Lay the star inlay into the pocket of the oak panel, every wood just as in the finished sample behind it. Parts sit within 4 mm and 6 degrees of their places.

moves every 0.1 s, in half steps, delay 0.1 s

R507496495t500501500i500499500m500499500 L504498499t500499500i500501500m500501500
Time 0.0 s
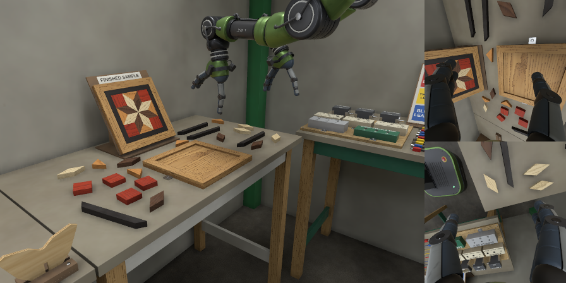C520 R570553563500600500433500575126t500425646i512574647m488574647e622468525 L496552522468588536558548434126t500575645i512426647m488426647e561490448

R508504497504504500500t500509500i500491500m500491500 L511500496498506501500t500491500i500509500m500509500
R511518500509510501500t500512500i500488500m500488500 L524506491497514503500t500488500i500512500m500512500
R516538503518520502500t500511500i500489500m500489500 L544512480494526507500t500489500i500511500m500511500
R520554501525530506500t500510499i500490499m500490499 L563518468490538508500t500489500i500511500m500511500
R535568485530540506500t500511500i500489500m500489500 L581522455487552511500t500489500i500511500m500511500
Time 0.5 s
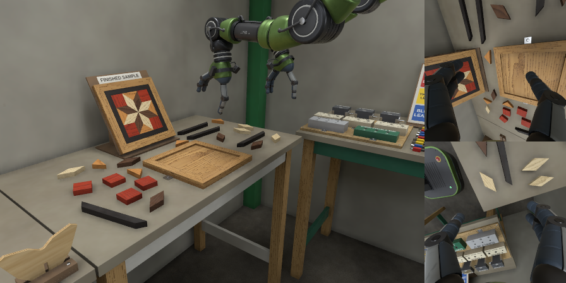C520 R570557564500600506439495579107t500437646i512561647m488561647e624471523 L500554520470588537551547428107t500563646i512438647m488438647e564492447

R556572460533548503500t500511500i500489500m500489500 L598524443481564513500t500489500i500511500m500511500
R577564437529556502500t500512500i500488500m500488500 L608526428477570513500t500489500i500511500m500511500
R593548423525558506500t500511500i500489500m500489500 L611524421473572512500t500489500i500511500m500511500
R605528427518560508500t500511500i500489500m500489500 L610524417472572510500t500489500i500511500m500511500
R616510438512560510500t500511500i500488500m500488500 L610522417472570510500t500489500i500512500m500512500
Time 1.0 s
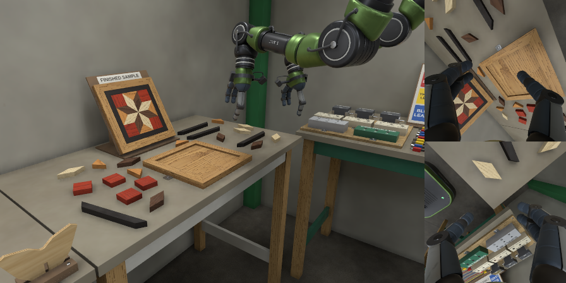C520 R583570555503597526471476593073t500454646i512545647m488545647e642497507 L520559507479591536509538408075t500546646i512455647m488455647e579505434

R623498459505562513500t500512500i500488500m500488500 L608522418470570507500t500489500i500512500m500512500
R628492476499564515500t500502500i500498500m500498500 L608522418468568505500t500488500i500512500m500512500
R630488495495568517500t500505499i500496499m500496499 L607524416467566502500t500499500i500501500m500501500
R631486509494572517500t500501500i500499500m500499500 L607524416468564499500t500495499i500504499m500504499
R632488517491574516500t500506499i500495499m500495499 L603522415467562497500t500495500i500505500m500505500
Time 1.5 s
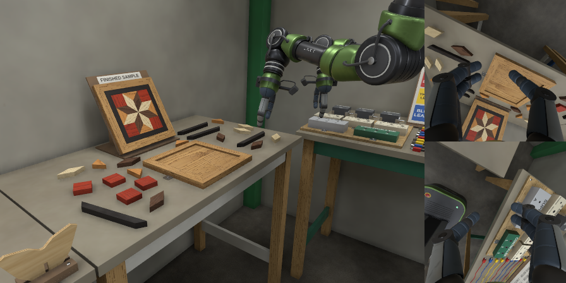C520 R609570548506597525518474595053t500465645i512534646m488534646e668511491 L543564490490597522461517410049t500534646i512468647m488468647e594512418

R632490522490574514500t500503500i500497500m500497500 L597520417468560495500t500496499i500503499m500503499
R632492522488572513500t500503500 L586518426473554495500t500495499i500504499m500504499
R631494520486572514500t500504500i500497500m500497500 L570514436476546494500t500498500i500501500m500501500
R628498517483570513500t500500501i500499500m500499500 L550510452482534496500t500496499i500503500m500503500
R624500512483568513500t500499500 L534508466488524496500t500500501i500501501m500501501
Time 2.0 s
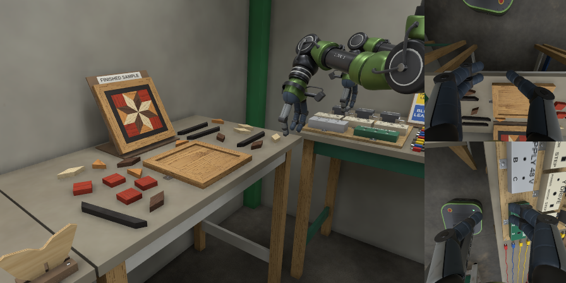C520 R636568552505599513566486574043t500470645i512530646m488530646e682514481 L561568474499600504429502430038t500528645i512472646m488472646e603514403

R611500506484560510500i500501500m500501500 L520504480493514498500t500497500i500502500m500502500
R594500501486552509500 Lt500501500i500500501m500500501
R570500498489538506500 Lt500501500
R546500498493526505500
R527500499496516501500
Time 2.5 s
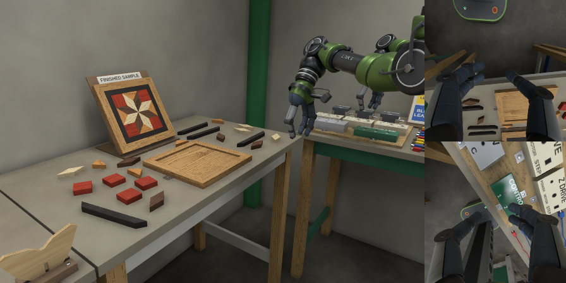C520 R657568553501600501590499544045t500468645i512531646m488531646e686514475 L565569471500600500423500436037t500527645i512473647m488473647e604514399

Li500500499m500500499
hold
hold
R501498497
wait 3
R501498497 L501500497
L503498497
R500498496
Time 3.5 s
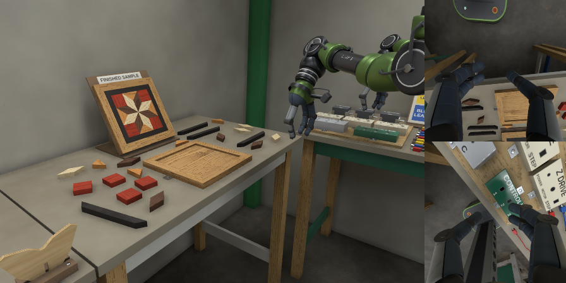C520 R659568553500600500592500540045t500468645i512531646m488531646e686514475 L565569471500600500423500436037t500528645i512473646m488473646e604514399

hold
R501498497
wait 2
L499500498
B504503501
B510508503
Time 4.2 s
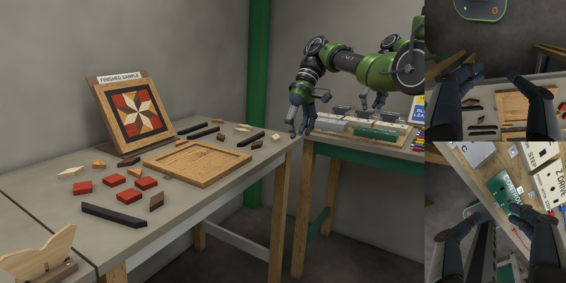C520 R659568553500600500592500540045t500468645i512531646m488531646e686514475 L565569470500600500423500436037t500528645i512473646m488473646e604514399

B517513504
B523518506
B530523508
B536529510
B541533511
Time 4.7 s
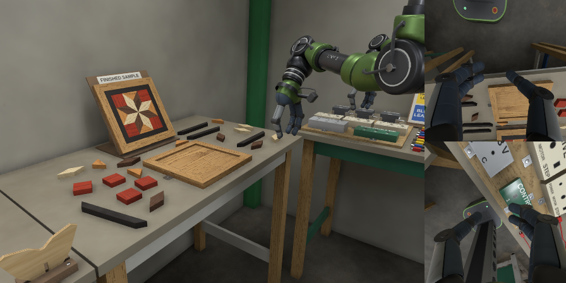C520 R646568555500600500591500541045t500468645i512531646m488531646e673514477 L553568471499600500424500435037t500528645i512473646m488473646e593514400

B546536512
B550538513
B553541514
L499500498 B555544515
B557546515
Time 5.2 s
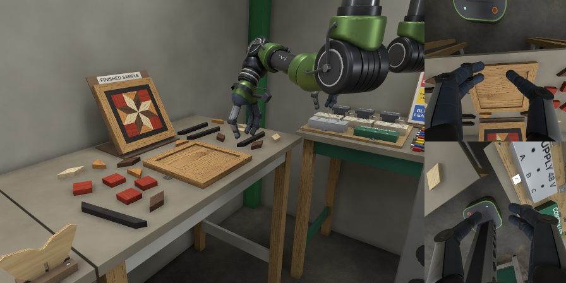C520 R609568560500600500589500546045t500468645i512531646m488531646e640514483 L520568471500600500427500431037t500528645i512473646m488473646e563514402

B558546515
B558546516
R501498496 B557545516
B555544515
B553542514
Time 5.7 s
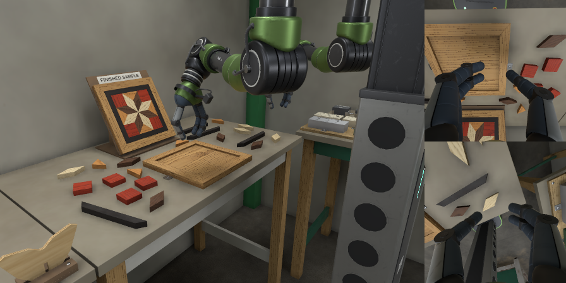C520 R563568563501600500586500550045t500468645i512531646m488531646e599514488 L479569469500600500431500427037t500528645i512473646m488473646e527514403

B550540513
B547537512
B542533511
B537529510
B531524509
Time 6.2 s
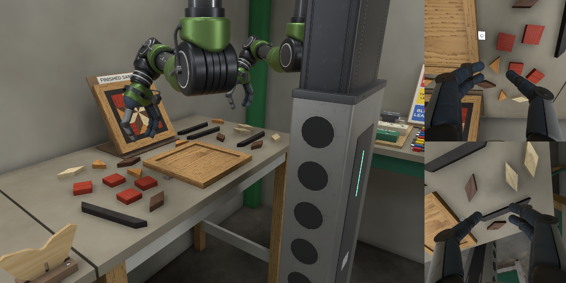C520 R524568563501600500584499554045t500468645i512531646m488531646e564514490 L445569466500600500435500424037t500528645i512473646m488473646e496514402

L506498499500500500500 B525519507
B518514505
B511509503
hold
hold
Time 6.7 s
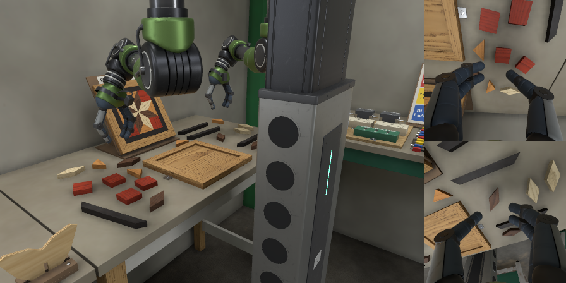C520 R506568563501600500583499556045t500468645i512531646m488531646e548514490 L429569464500600500436500423037t500528645i512473646m488473646e482514401

hold
R504512499 L509510505
R499528496 L510528511
R501550492 L517550517
R502566489 L526566522
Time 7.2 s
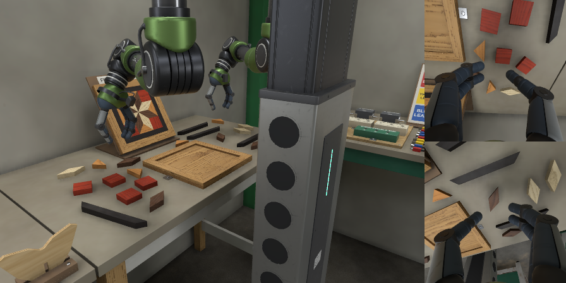C520 R507570563500600500583500556045t500468645i512531646m488531646e548514490 L431570464500600500436500423037t500528645i512473646m488473646e481514401

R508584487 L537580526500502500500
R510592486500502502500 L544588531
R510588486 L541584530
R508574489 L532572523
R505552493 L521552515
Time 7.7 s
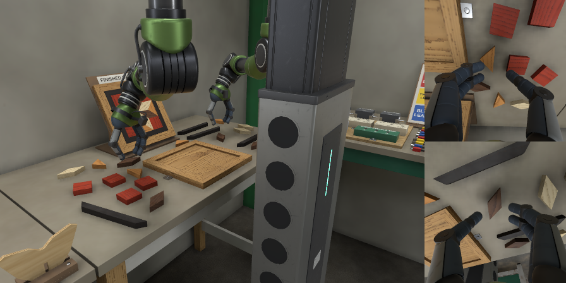C520 R508587560500600500583500556045t500468645i512531646m488531646e548514490 L437586470500600499436499423037t500528645i512473646m488473646e480514405

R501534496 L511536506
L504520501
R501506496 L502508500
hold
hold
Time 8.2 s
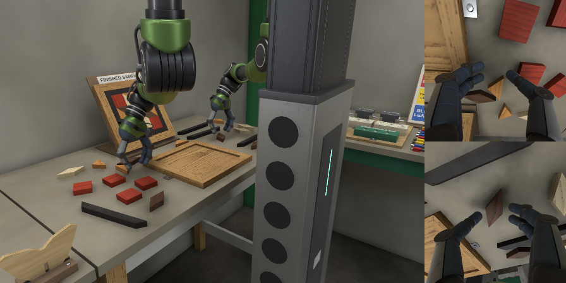C520 R508594560500600500583500556045t500468645i512531646m488531646e548514490 L440594472500600500436500423037t500528645i512473646m488473646e479514408

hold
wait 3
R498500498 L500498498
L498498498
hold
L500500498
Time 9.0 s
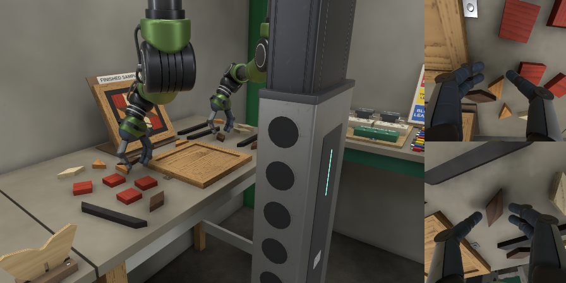C520 R508594560500600500583500556045t500468645i512531646m488531646e548514490 L440594472500600500436500423037t500528645i512473646m488473646e479514408

hold
hold
L494494501t500499500
L487488506t500496499i500503500m500503500
L467488520t500499500i500500501m500500501
L452492528500502500500t500497500i500503500m500503500
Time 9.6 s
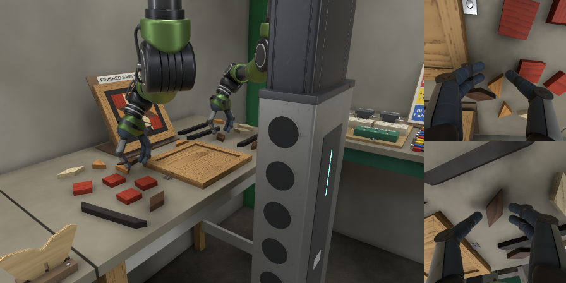C520 R508594560500600500583500556045t500468645i512531646m488531646e548514490 L438593473500600500436500423034t500526645i512474646m488474646e478514408

R500498500 L443498534t500499500i500502500m500502500
L444502532t500498500
L461506523t500501500i500501500m500501500
L480510511500500502500t500497500i500502500m500502500
L494508503t500500501i500501500m500501500
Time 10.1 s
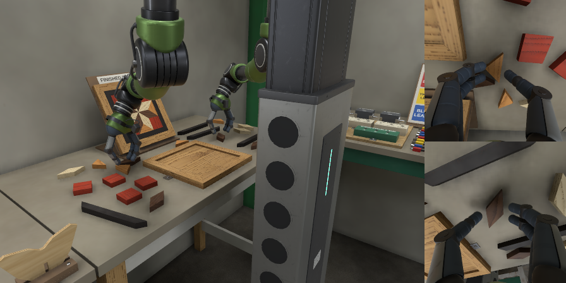C520 R508594560500600500583500556045t500468645i512531646m488531646e548514491 L428593480501600500435500424031t500524645i512476646m488476646e474513417

hold
hold
Lt500501500
hold
hold
L500506498
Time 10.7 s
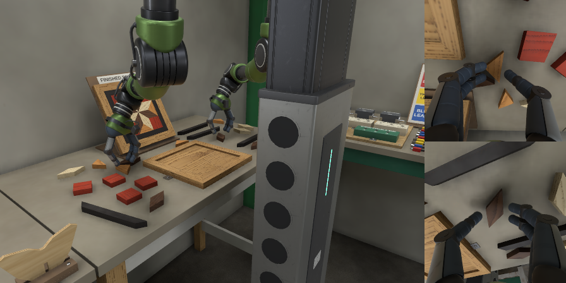C520 R508594560500600500583500556045t500468645i512531646m488531646e548514491 L428594480500600500435500424031t500525646i512477646m488477646e473513418

L500512498
L500518498
L500522498
L500520498502500500500
L500518498
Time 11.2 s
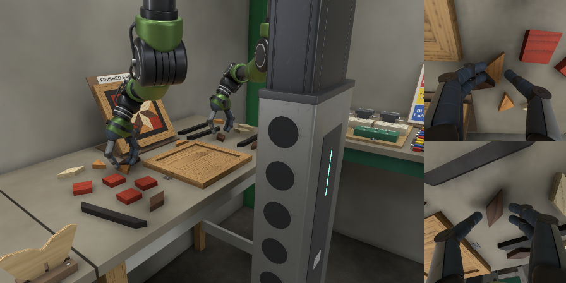C520 R508594560500600500583500556045t500468645i512531646m488531646e548514491 L427598480500600500435500424031t500525646i512477646m488477646e473512419

hold
hold
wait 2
L502500498t500494500i500505500m500505500
hold
hold
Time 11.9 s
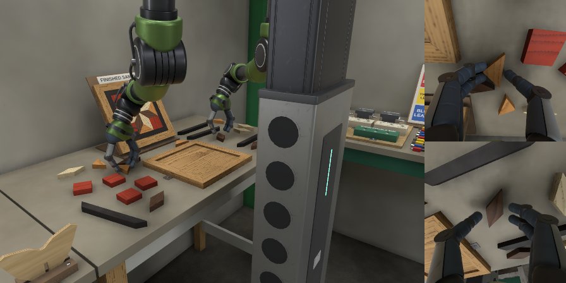C520 R508594560500600500583500556045t500468645i512531646m488531646e548514491 L427599480500600501435500424029t500524646i512478646m488478646e473512420

Lt500499500i500502500m500500501
Lt500496498i500502499m500502499
Lt500495498i500503499m500503499
Lt500494498i500504499m500505498
L500498498
L502484498m500504499
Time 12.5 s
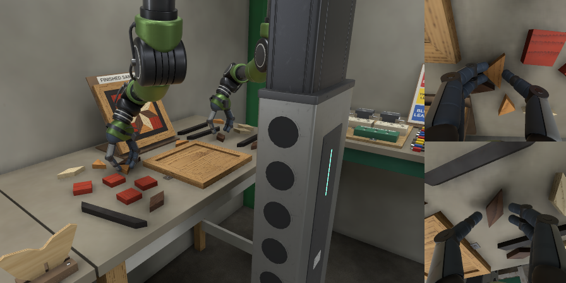C520 R508594560500600500583500556045t500468645i512531646m488531646e548514491 L427599480500600501435500424023t500520645i512480647m488480647e473512420

L504466499500504500500
L515444508500514500500
L531432517500530500500
L554436532500552500500
L574452541500570500500
